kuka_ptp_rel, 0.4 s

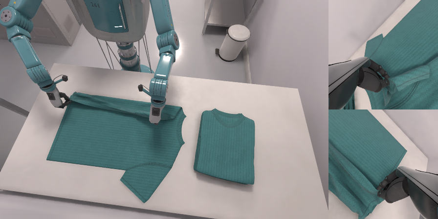R joints 70 29 -83 69 62 -67 44, 549 -189 50, -39 0 -92, 92 0 -39, 0, tips 14 42 123, 23 52 126, 4 54 124. L joints 51 22 -18 61 27 -81 4, 600 320 94, -28 1 -96, -96 1 28, 0, tips 18 -45 123, 25 -56 125, 4 -51 124. Torso joints 355. Base. Camera 884 389 860, -39 -4 -92, -12 99 1

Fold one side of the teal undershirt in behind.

R: PTP_REL {A1 0.17, A2 -5.75, A3 1.07, A4 -12.48, A5 3.12, A6 1.10, A7 -7.49}
L: PTP_REL {A1 5.01, A2 -3.55, A3 -1.06, A4 -15.49, A5 -0.83, A6 9.12, A7 -3.94}
